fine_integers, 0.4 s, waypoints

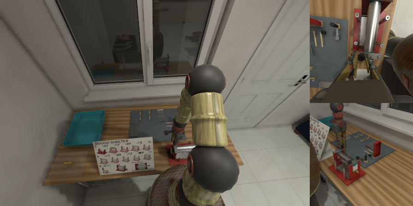R 351 -178 181, 0 0 -100, -97 26 0, 22. Base. Camera 45 151 1092, 60 -31 -74, -46 -89 0
35136,-17822,18148,19172,-24886,-18,2194,0,0,0

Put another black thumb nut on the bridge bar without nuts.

35303,-17695,18086,5979,-30821,-55,0,-18,5,1
